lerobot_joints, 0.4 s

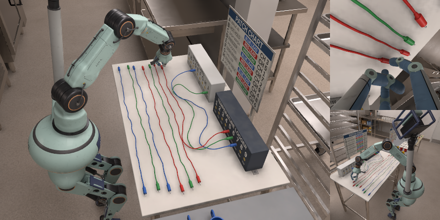R joints -29 35 87 27 41 -81, 471 377 31, 0 43 -90, 0 90 43, 28, tips 0 28 102, 16 10 147, -17 9 146. Torso joints 222. Base. Camera 131 -1050 1037, 18 71 -68, 97 -24 0
{"j1.pos": -29.0, "j2.pos": 34.6, "j3.pos": 86.8, "j4.pos": 27.0, "j5.pos": 40.6, "j6.pos": -81.3, "grip.pos": 20, "thumb_x.pos": 0.0, "thumb_y.pos": 28.1, "thumb_z.pos": 102.5, "index_x.pos": 16.4, "index_y.pos": 9.6, "index_z.pos": 146.6, "middle_x.pos": -16.5, "middle_y.pos": 9.5, "middle_z.pos": 146.2, "t1.pos": 222.5, "forward.pos": 0.0, "left.pos": 0.0, "turn_left.pos": 0.0}

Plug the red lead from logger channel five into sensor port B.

{"j1.pos": -28.8, "j2.pos": 35.5, "j3.pos": 87.2, "j4.pos": 27.8, "j5.pos": 39.5, "j6.pos": -82.3, "grip.pos": 20, "thumb_x.pos": 0.0, "thumb_y.pos": 28.1, "thumb_z.pos": 102.4, "index_x.pos": 16.7, "index_y.pos": 9.5, "index_z.pos": 147.0, "middle_x.pos": -16.5, "middle_y.pos": 9.6, "middle_z.pos": 146.1, "t1.pos": 222.5, "forward.pos": 0.1, "left.pos": 0.0, "turn_left.pos": 0.0}
